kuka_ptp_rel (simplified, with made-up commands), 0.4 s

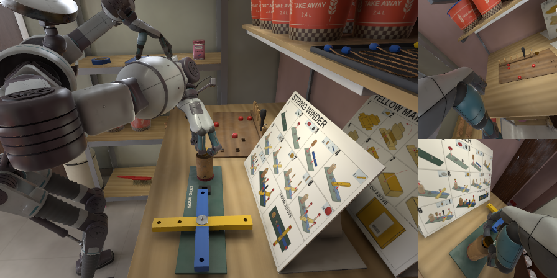R joints -24 98 55 129 69 -115 135, 518 -511 1002, 1 0 -100, -9 -100 0, 3, tips 11 40 134, 37 72 135, 9 56 86. L joints 148 38 -81 134 87 -97 96, 508 15 1203, 0 0 -100, -100 0 0, 119, tips 21 14 152, 30 -130 154, 6 -130 154. Torso joints 398. Camera 270 -1134 1406, 35 81 -47, 91 -41 -2

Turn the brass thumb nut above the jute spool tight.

R: GRIP(0.0)
R: SET_thumb({thumb_x 6.7, thumb_y -2.2, thumb_z -1.2})
R: SET_index({index_x -5.6, index_y 3.1, index_z -0.6})
